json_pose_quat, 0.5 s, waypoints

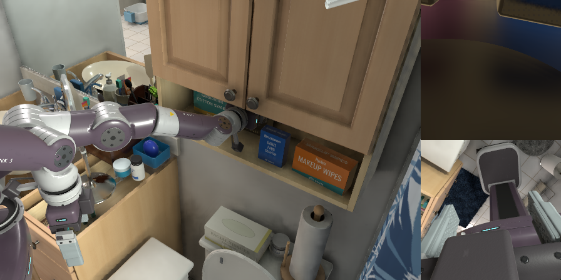R 285 37 94, 0 0 -100, 0 -100 0, 94. L 769 449 98, 71 69 -14, 69 -72 0, 83. Camera 458 -473 703, 14 78 -61, 99 -17 1
{"right": {"position": [0.285, 0.037, 0.094], "rotation": [0.002, -1.000, 0.000, 0.001], "gripper": 0.094}, "left": {"position": [0.769, 0.449, 0.098], "rotation": [0.246, -0.700, -0.281, -0.609], "gripper": 0.083}}

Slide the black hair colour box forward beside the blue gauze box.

{"right": {"position": [0.284, 0.037, 0.094], "rotation": [0.001, -1.000, 0.000, 0.000]}, "left": {"position": [0.769, 0.448, 0.100], "rotation": [0.244, -0.698, -0.281, -0.611], "gripper": 0.073}}
